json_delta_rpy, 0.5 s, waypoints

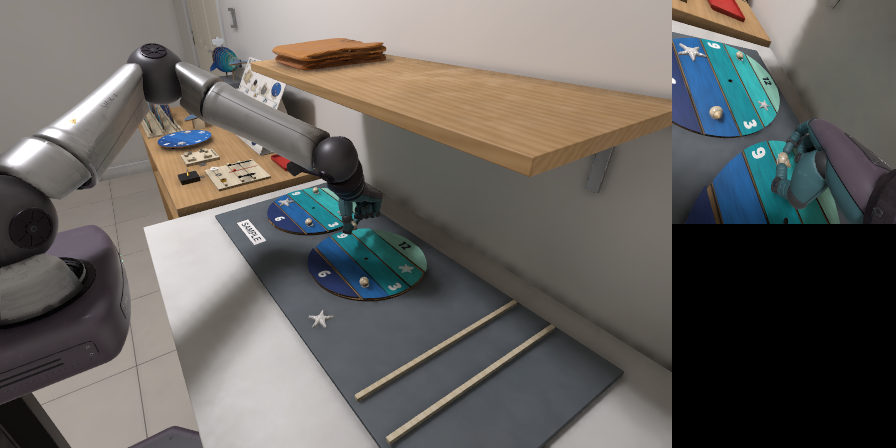R 605 65 44, -1 0 -100, 82 57 -1, 7, tips 18 31 106, 18 61 108, 6 44 66, -10 42 59, -22 41 53. Base. Camera 224 -547 492, 41 75 -52, 86 -50 -4

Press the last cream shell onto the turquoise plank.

{"arm": {"position": {"x": 30.4, "y": -1.6, "z": -9.3}, "rotation": {"roll": 0.0, "pitch": -0.5, "yaw": -0.3}, "grip": 0.03, "thumb": {"thumb_x": 0.4, "thumb_y": 0.6, "thumb_z": -0.6}, "index": {"index_x": 0.7, "index_y": -4.4, "index_z": -2.4}, "middle": {"middle_x": 0.0, "middle_y": -0.1, "middle_z": -0.2}, "ring": {"ring_x": -0.2, "ring_y": -0.2, "ring_z": -1.2}, "little": {"little_x": 0.3, "little_y": 0.0, "little_z": 0.1}}, "base": {"forward": 0.0, "left": -0.9, "turn_left": 0.0}}
